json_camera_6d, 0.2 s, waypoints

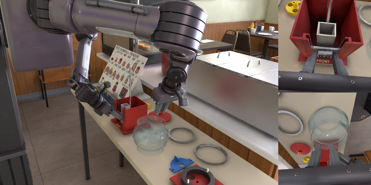R 82 71 932, -23 69 69, -86 19 -47, 18. L -105 109 1135, 60 52 61, 52 34 -79, 35. Base. Camera 618, 1 -92 -39
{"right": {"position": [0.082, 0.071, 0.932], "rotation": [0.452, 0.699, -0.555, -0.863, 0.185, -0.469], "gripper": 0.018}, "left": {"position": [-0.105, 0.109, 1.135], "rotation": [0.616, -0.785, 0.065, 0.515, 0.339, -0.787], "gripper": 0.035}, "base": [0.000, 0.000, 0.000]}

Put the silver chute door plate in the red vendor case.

{"right": {"position": [0.081, 0.071, 0.932], "rotation": [0.452, 0.699, -0.554, -0.863, 0.186, -0.469], "gripper": 0.018}, "left": {"position": [-0.104, 0.122, 1.141], "rotation": [0.617, -0.785, 0.066, 0.514, 0.337, -0.789], "gripper": 0.000}, "base": [0.000, 0.000, 0.000]}
